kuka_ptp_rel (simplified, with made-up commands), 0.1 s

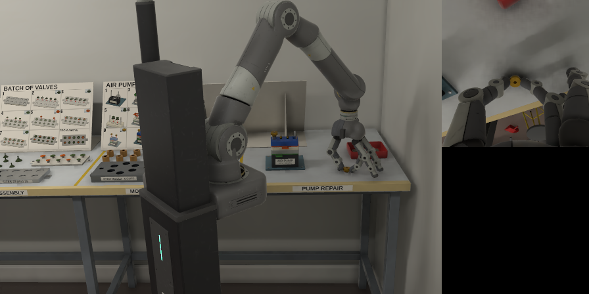R joints -6 31 -6 106 -9 51 51, 589 12 824, -1 0 -100, 40 -92 0, 19, tips 0 -23 175, 30 107 170, 0 19 178, -30 107 170. Torso joints 662. Base. Camera -698 -1167 1521, 51 79 -33, 83 -56 -5

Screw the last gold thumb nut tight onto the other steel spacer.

PTP_REL {A1 -0.08, A2 -0.60, A3 -0.09, A4 -0.10, A5 -0.31, A6 0.81, A7 -0.18}
GRIP(4.2)
SET_index({index_x 0.0, index_y -2.8, index_z 1.6})
SET_ring({ring_x 0.0, ring_y -4.2, ring_z 2.2})
